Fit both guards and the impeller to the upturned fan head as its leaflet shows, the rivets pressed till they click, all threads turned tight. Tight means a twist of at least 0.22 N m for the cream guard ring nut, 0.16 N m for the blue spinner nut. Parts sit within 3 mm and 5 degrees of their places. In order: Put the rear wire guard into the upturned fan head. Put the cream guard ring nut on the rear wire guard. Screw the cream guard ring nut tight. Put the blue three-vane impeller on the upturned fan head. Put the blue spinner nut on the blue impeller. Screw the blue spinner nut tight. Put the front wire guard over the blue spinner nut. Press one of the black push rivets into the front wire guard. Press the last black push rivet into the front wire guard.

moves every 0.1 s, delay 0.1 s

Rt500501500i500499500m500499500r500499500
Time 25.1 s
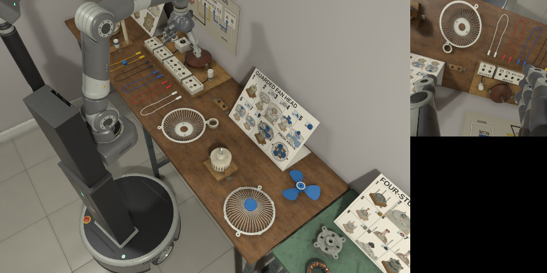C553 R477746562500600500425500566152t500408676i530590678m500590678r470590678e413663488

R501502495t500505500i500495500m500495500r500495500
R504506486
R508512473t500504500i500496500m500496500r500496500
R512518460t500503500i500496500m500496500r500496500
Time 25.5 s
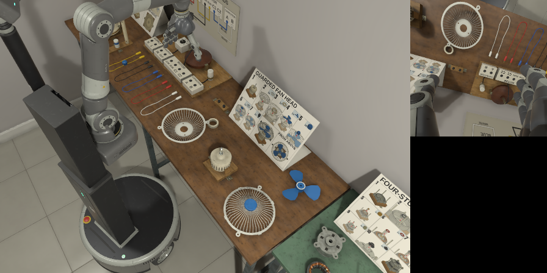C553 R479749555500600500425500566148t500413676i530585678m500585678r470585678e411663485

R514520454t500503500i500496500m500496500r500496500
R514521452t500503499
R514522452t500501500
R514521452t500510503i500495501m500495501r500495501
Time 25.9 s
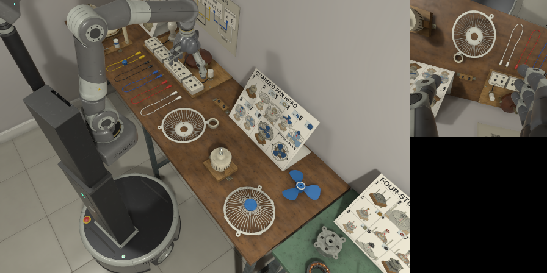C553 R485759534500600500425500566141t500416676i530581679m500581679r470581679e407661479

R514521452499499500500t500502501i500499500m500499500r500499500
R514521452t500509502i500496501m500496501r500496501
R514521452t500497498i500502499m500502499r500502499
R514521452
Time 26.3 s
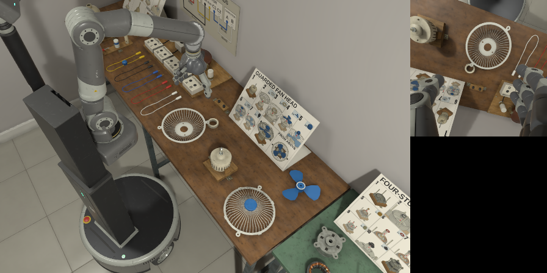C553 R491768513500600500424500565132t500422678i530578679m500578679r470578679e407661477

R513521454
R512519458
R509514468
R506510479
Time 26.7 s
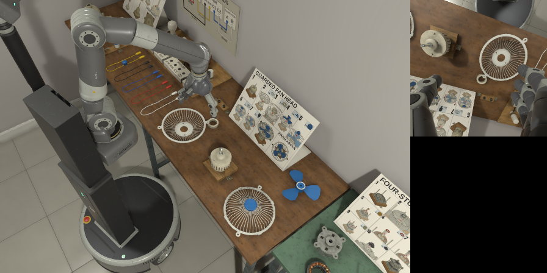C553 R496776495499600500424500565139t500418676i530580678m500580678r470580678e411662476

R503505489
hold
hold
hold
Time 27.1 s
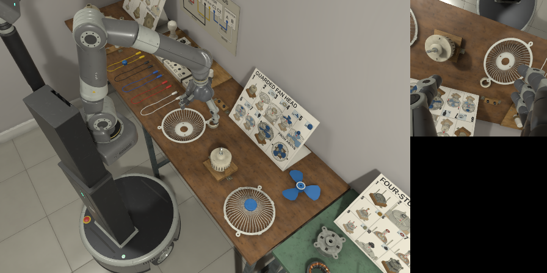C553 R497778492500600500424500565139t500418676i530580678m500580678r470580678e411662475

R499500501
R495503507
R488506514
R479511525
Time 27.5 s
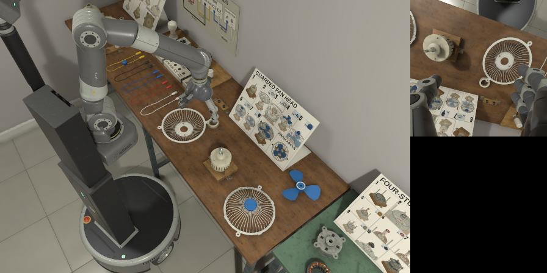C553 R494779495500600500424500565139t500418676i530580678m500580678r470580678e410662476

R472517533
R469524535
R471528534
R475534530
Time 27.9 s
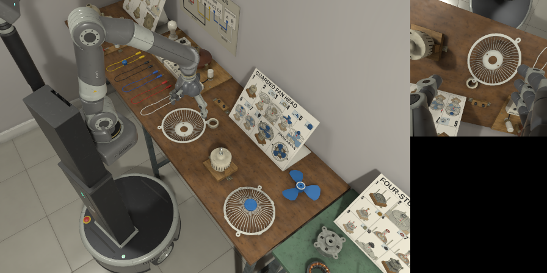C553 R482789510500600499424501565139t500418676i530580678m500580678r470580678e409661478

R479538524
R484540517
R490538510
R496529505
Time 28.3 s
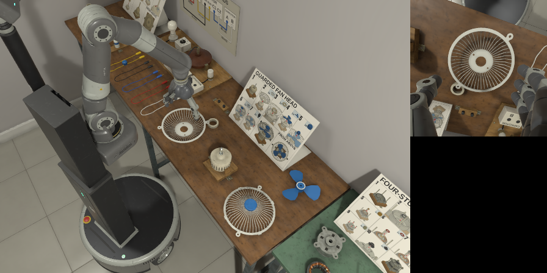C553 R474806518500600499424501565139t500418676i530580678m500580678r470580678e418664485

R499518502
R499507500
hold
R500500500
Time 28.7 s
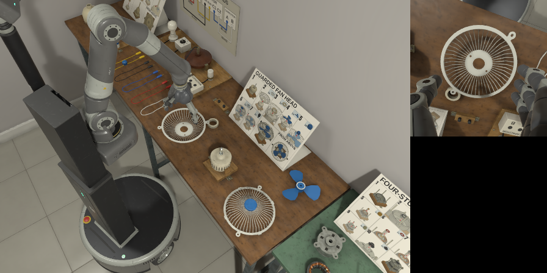C553 R474811519500600499424500565139t500418676i530580678m500580678r470580678e421665487

hold
R501501500
R500507500
R500516500
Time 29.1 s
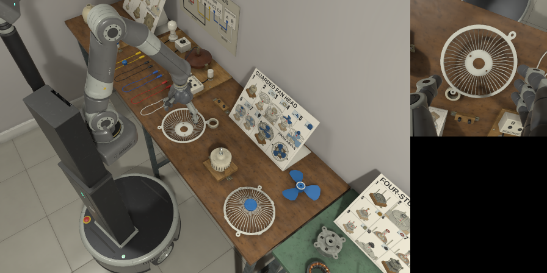C553 R474812519500600500424500565139t500418676i530580678m500580678r470580678e422665487

R501528500
R501536500
R500534500
R499527500
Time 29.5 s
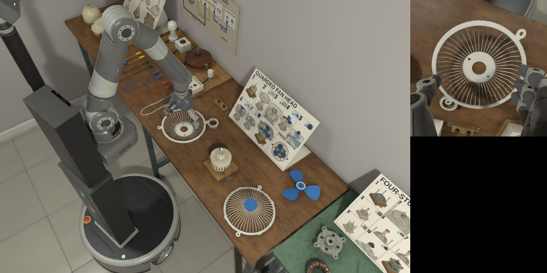C553 R474826519500600499424500565139t500418676i530580678m500580678r470580678e434671494

R499519499
R500512499
R500508500
R500507500
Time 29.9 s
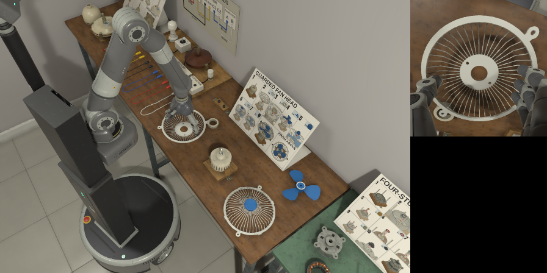C553 R474833519500600499424500565139t500418676i530580678m500580678r470580678e439674497

hold
hold
hold
hold
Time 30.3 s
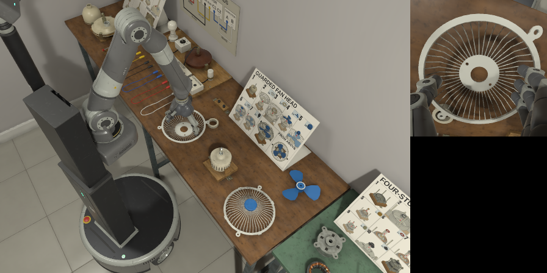C553 R474834519500600500424500565139t500418676i530580678m500580678r470580678e440675497

Rt500496500i500504500m500504500r500504500
Rt500490500i500506501m500506501r500506501
Ri500506501m500506501r500506501
Rt500495500i500506500m500506500r500506500
Rt500496499i500506499r500506499
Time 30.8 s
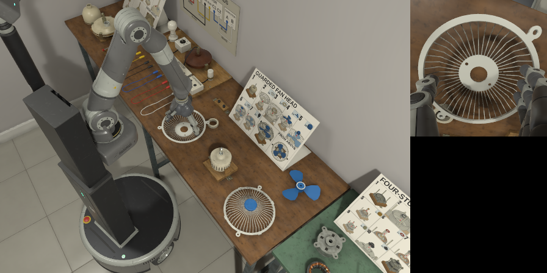C553 R474834519500600500424500565152t500411677i530585680m500588679r470585680e439675497

Rt500495498i500507498r500507498
Rt500494498i500508498r500507498
Rt500493497i500509497r500508497
Rt500492497i500509496
R499501501t500490496i500510495r500509496
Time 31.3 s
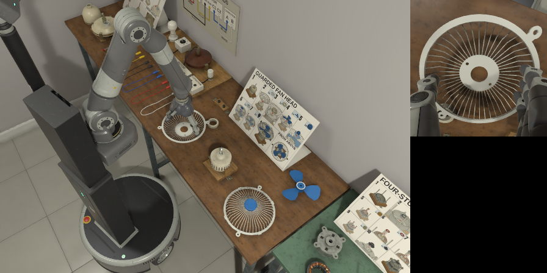C553 R475833518500600499424500565152t500412678i530586681m500591678r470587680e439674497

R499500501t500490495i500511495r500510496
Rt500489495i500512495r500511495
R500500500t500490495i500512495r500511495
R500500500t500489495
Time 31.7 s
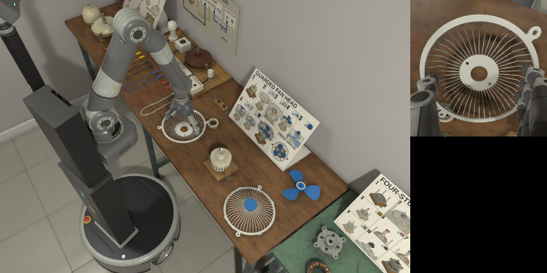C553 R474833519500600500424500565152t500410678i530588679m500591678r470588679e439674497

R499500500t500489494i500511495
R499499500
R500498500t500488493i500511494r500510495
R500498500
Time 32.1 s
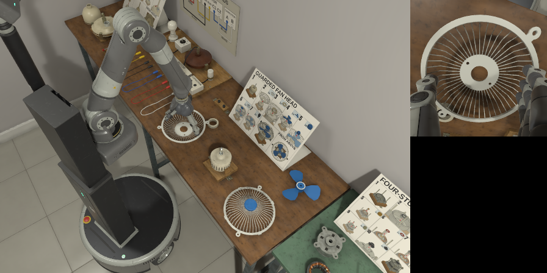C553 R474832519500600499424500565152t500410677i530590678m500591678r470591678e438674497

R500497500t500487493
R500495500t500486493
R500493500i500510496
R500486500t500486493r500509496
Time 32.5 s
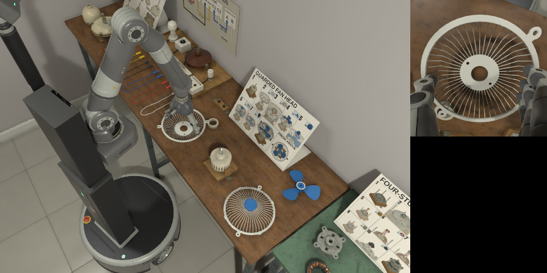C553 R474831519500600500424500565152t500410676i530590678m500591678r470590678e437673496

R500479500i500511496
R500479500t500485493
R500483500
R501490500t500485492
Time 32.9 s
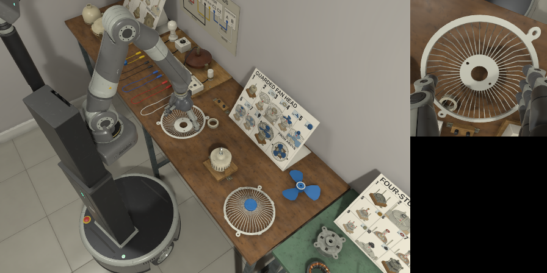C553 R474822519500600500424500565152t500409676i530589679m500591678r470590678e430669491

Rt500484492
Ri500512494
Ri500513494
Rr500511495
